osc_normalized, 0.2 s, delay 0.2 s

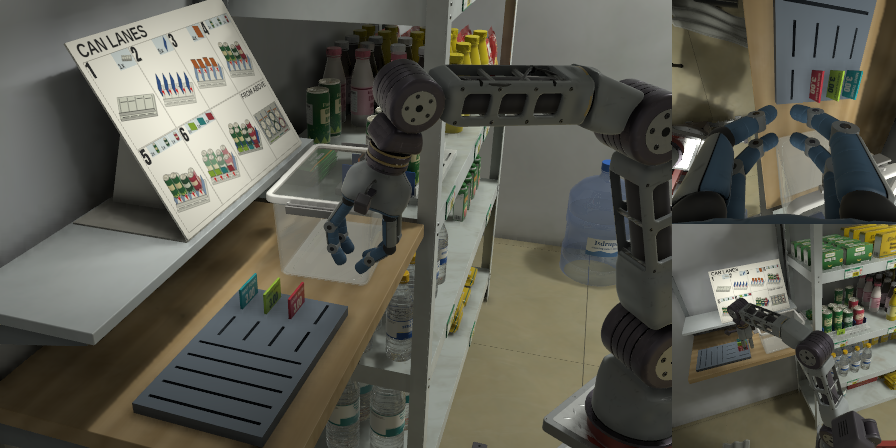R 767 -257 109, 15 -24 -96, 48 -83 28, 14, tips 18 -15 147, 18 15 147, -18 14 146, -18 -15 146. Base. Camera 1387 407 600, -59 -68 -44, -75 66 -1

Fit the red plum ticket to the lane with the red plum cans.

[0.112, -0.106, -0.077, -0.002, 0.018, -0.023, 0.78, 0.000, 0.000, 0.000, 0.000, 0.000, 0.000, 0.000, 0.000, 0.000, 0.000, 0.000, 0.000, 0.000, 0.000, 0.000]
